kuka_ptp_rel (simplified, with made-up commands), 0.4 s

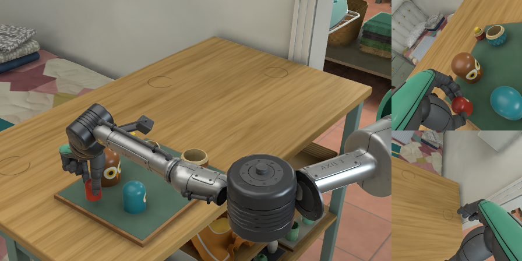R joints 115 9 -70 65 -114 96 -129, 594 16 355, 0 0 -100, 100 0 0, 96, tips 15 -12 123, 21 106 124, 4 106 125, -13 107 122, -28 104 102. L joints -34 82 43 72 104 -57 -34, 445 645 67, 0 0 -100, -100 8 0, 24, tips 15 -28 123, 24 -67 125, 6 -68 125, -10 -40 63, -21 -39 57. Torso joints 240. Camera -470 881 753, 77 -39 -52, -44 -90 3

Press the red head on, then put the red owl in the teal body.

R: PTP_REL {A1 -0.01, A2 -0.12, A3 -0.04, A4 -0.23, A5 -0.02, A6 -0.07, A7 -0.09}
L: PTP_REL {A1 1.89, A2 7.60, A3 0.37, A4 1.37, A5 0.16, A6 -2.20, A7 8.58}
L: GRIP(8.7)
L: SET_thumb({thumb_x 1.2, thumb_y -4.4, thumb_z -2.9})
L: SET_index({index_x 0.3, index_y 1.9, index_z -0.9})
L: SET_middle({middle_x 0.3, middle_y 2.4, middle_z -2.0})
L: SET_ring({ring_x 0.1, ring_y 0.2, ring_z -3.8})
L: SET_little({little_x 0.0, little_y -0.1, little_z -3.3})
